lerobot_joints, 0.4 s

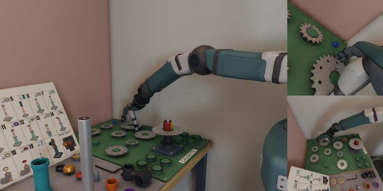R joints 19 77 43 18 0, 813 -242 12, 7 -2 -100, 94 -32 7, 96, tips 15 -19 119, 21 107 124, 4 110 124. Torso joints 646. Base. Camera 83 632 405, 58 -79 -20, -81 -59 -1
{"j1.pos": 18.9, "j2.pos": 77.4, "j3.pos": 43.4, "j4.pos": 18.2, "j5.pos": 0.0, "grip.pos": 100, "thumb_x.pos": 15.4, "thumb_y.pos": -19.3, "thumb_z.pos": 119.4, "index_x.pos": 21.3, "index_y.pos": 107.0, "index_z.pos": 123.6, "middle_x.pos": 4.0, "middle_y.pos": 109.6, "middle_z.pos": 123.8, "t1.pos": 645.9, "forward.pos": 0.0, "left.pos": 0.0, "turn_left.pos": 0.0}

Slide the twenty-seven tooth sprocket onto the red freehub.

{"j1.pos": 18.9, "j2.pos": 77.4, "j3.pos": 43.3, "j4.pos": 18.2, "j5.pos": 0.0, "grip.pos": 97, "thumb_x.pos": 15.4, "thumb_y.pos": -15.1, "thumb_z.pos": 121.6, "index_x.pos": 21.4, "index_y.pos": 106.1, "index_z.pos": 124.4, "middle_x.pos": 4.0, "middle_y.pos": 103.8, "middle_z.pos": 125.5, "t1.pos": 645.8, "forward.pos": 0.1, "left.pos": 0.0, "turn_left.pos": 0.0}
